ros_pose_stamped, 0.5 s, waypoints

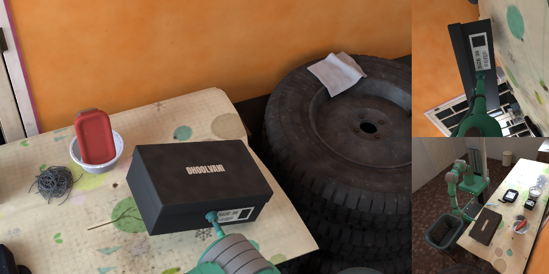R 501 420 123, 0 100 0, -32 0 -95, 0. Camera 129 -329 1356, 28 60 -75, 92 -39 3
pose: {position: {x: 0.5009, y: 0.4198, z: 0.1234}, orientation: {x: -0.696, y: 0.113, z: 0.116, w: 0.699}}
gripper: {position: 0.0000}

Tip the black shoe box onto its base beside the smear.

pose: {position: {x: 0.5001, y: 0.4145, z: 0.0639}, orientation: {x: -0.706, y: 0.006, z: 0.003, w: 0.708}}
